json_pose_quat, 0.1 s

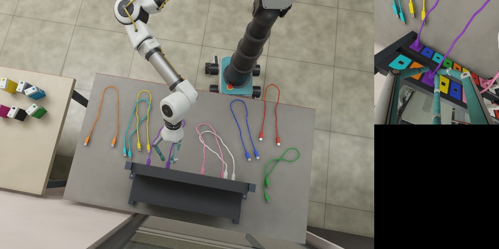R 656 -406 178, 58 -7 -81, 14 99 1, 17, tips 0 -29 199, 8 4 200, -5 4 199. Base. Camera 712 -332 1218, -20 -1 -98, -3 100 0
{"arm": {"position": [0.656, -0.406, 0.178], "rotation": [0.305, 0.070, 0.950, -0.016], "gripper": 0.017, "thumb": [0.000, -0.029, 0.199], "index": [0.008, 0.004, 0.200], "middle": [-0.005, 0.004, 0.199]}, "base": [0.000, 0.000, 0.000]}

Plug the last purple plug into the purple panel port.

{"arm": {"position": [0.658, -0.407, 0.178], "rotation": [0.306, 0.070, 0.949, -0.016], "gripper": 0.028, "thumb": [0.000, -0.033, 0.200], "index": [0.007, 0.004, 0.200], "middle": [-0.022, 0.004, 0.203]}, "base": [0.000, 0.000, 0.001]}
